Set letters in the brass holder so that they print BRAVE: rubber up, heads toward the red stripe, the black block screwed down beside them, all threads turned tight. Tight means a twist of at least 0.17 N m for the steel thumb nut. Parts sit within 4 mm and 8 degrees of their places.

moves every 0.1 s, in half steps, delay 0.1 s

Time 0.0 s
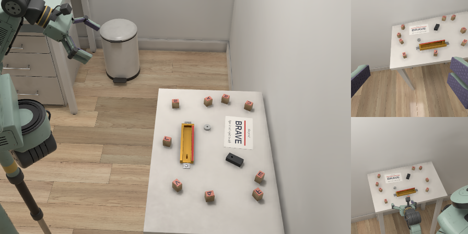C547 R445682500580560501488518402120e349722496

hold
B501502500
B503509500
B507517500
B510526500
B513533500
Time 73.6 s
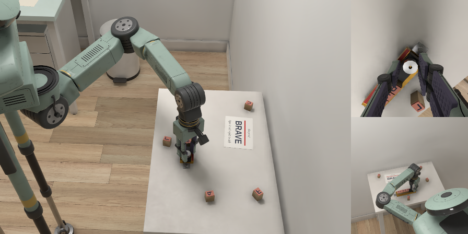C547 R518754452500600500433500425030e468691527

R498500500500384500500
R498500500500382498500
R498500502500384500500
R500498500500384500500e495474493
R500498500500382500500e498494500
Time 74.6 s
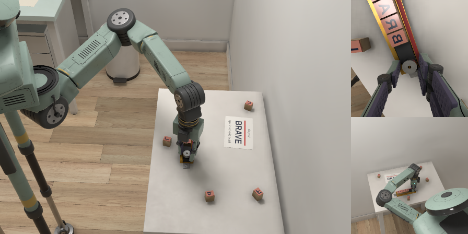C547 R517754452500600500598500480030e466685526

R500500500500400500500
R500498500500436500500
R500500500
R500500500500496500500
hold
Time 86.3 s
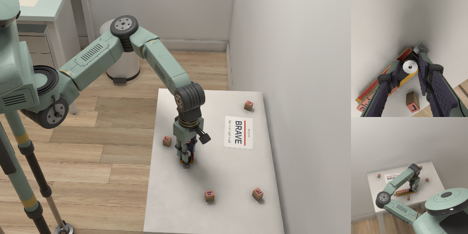C547 R518754452500600500441500419030e467689526

R500498500500382500500
R498500500500382500500e493474496
R498500502500384500500e498496500
R500500500500382500500e499506504
R500500500500382500500
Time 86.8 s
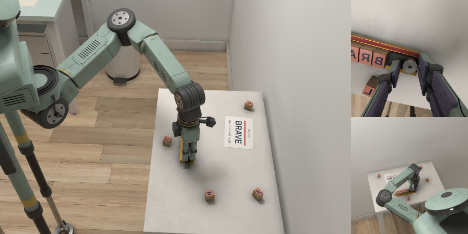C547 R517754452500600500541500409030e466685526

R500500498500382500500e500498500
R498498498500386500500e502506502
R500500500500384500500
R500500500500388500500
R500500500500398500500e494474492
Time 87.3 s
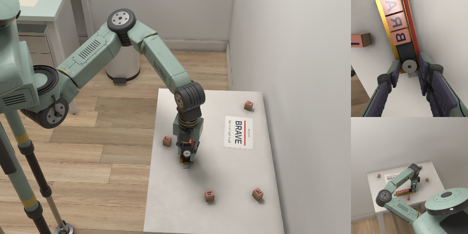C547 R517754452499600500599500489030e466682525

R500500500500436500500
R500500500500474500500
hold
hold
R500500500500524500487
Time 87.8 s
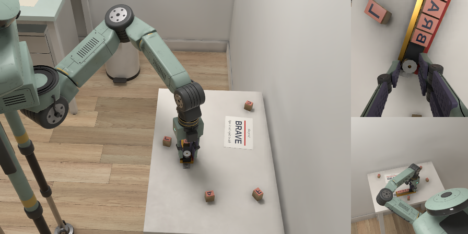C547 R517754451500600500596500528030e465680524

R500500500500552500500
R500500500500584500500
R500500502500606500500
R500500502500618500500
R500500502500618500500
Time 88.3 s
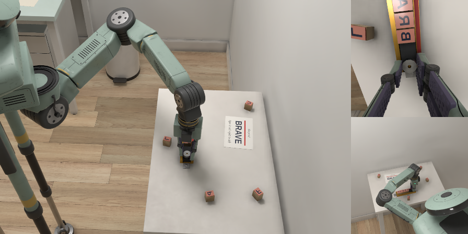C547 R517754451500600500593500464023e467686526

R500500502500618500492e509536504
R502500502500618500500
R502500502500618500500
R502500502500622500500
R502500502500618498500
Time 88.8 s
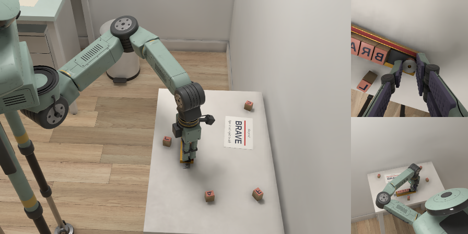C547 R517754451500600500513500401022e468694527

R502500500500614498500
R502500500500596500500
R502500500500574500500
R502500500500564500500
R502500500500562500500
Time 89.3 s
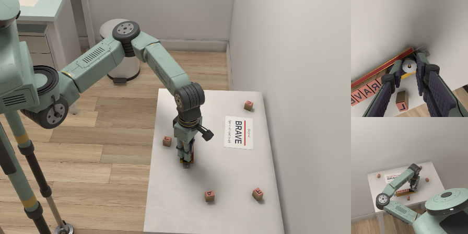C547 R517754451500600500434500425022e469698528

R502500500500562500500e504520501
R502500500500564500500
R502500500500564498500
R502500500500562498500
R502500500500564500500
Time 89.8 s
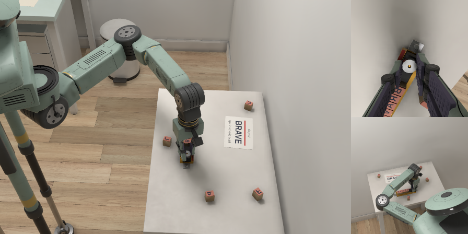C547 R517754451500600500404500473022e470702528

R502500500500564500500
R502500500500562500500
R502500500500560500500
R502500498500550500500
R502500498500534498500
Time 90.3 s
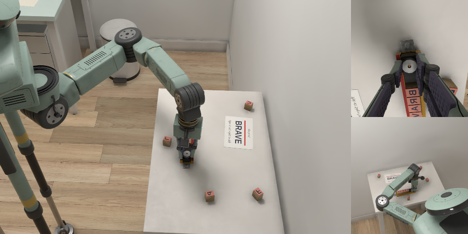C547 R517754452500600500404500527022e470704528

R500500500500494500500
hold
hold
hold
hold
R500500498500522500500
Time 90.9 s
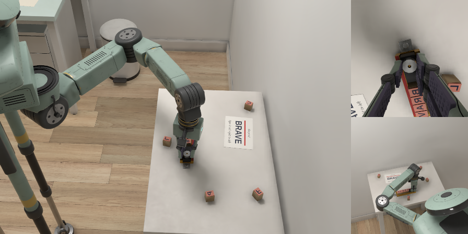C547 R518754452500600500404500528022e470703528

R500500498500544500500
R500500498498558500500
R500500498498560500500
R500500498500556500500
R500500500500550500500
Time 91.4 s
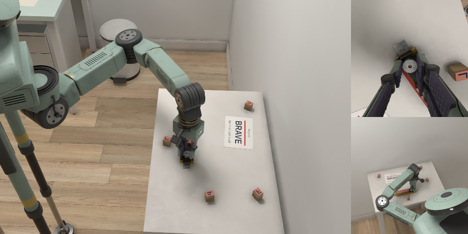C547 R518754451500600500423500564022e470705527

R500500500500530500500
hold
hold
R500500500500502500510
hold
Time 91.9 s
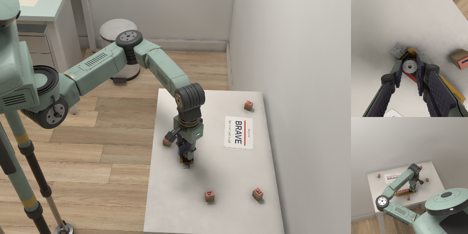C547 R518754451500600500435500576022e470706527

hold
hold
R500496500
R500476500
R500450500499500496500e494460499
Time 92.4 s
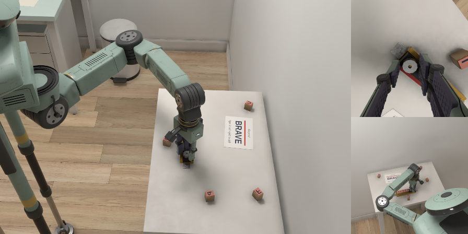C547 R518754451500600500436500577032e470705527

R498430500499500479500e470432516
R494420501497500460540
R489428502494500443540
R489444502492500437540
R492454500493500447540
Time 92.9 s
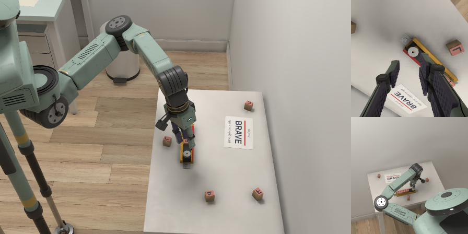C547 R516736451530595497439522577039e458693535

R496462499495500466537
R500478500
hold
R500500500500500500500
hold
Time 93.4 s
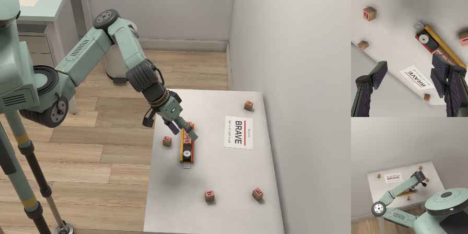C547 R515730452550587494446536576080e453692538

hold
hold
hold
hold
hold
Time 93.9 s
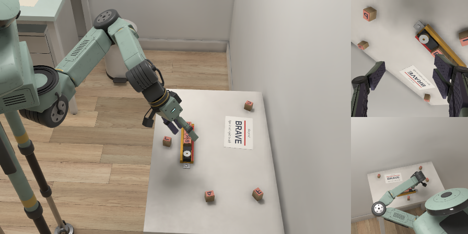C547 R515730451550587494446536576080e453692538

hold
hold
hold
hold
hold
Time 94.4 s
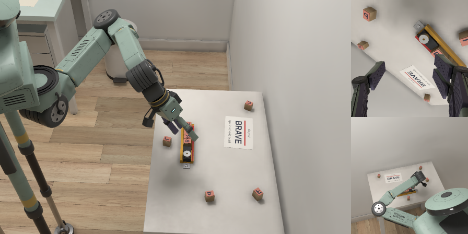C547 R515730451550587494446536576080e453692538

done
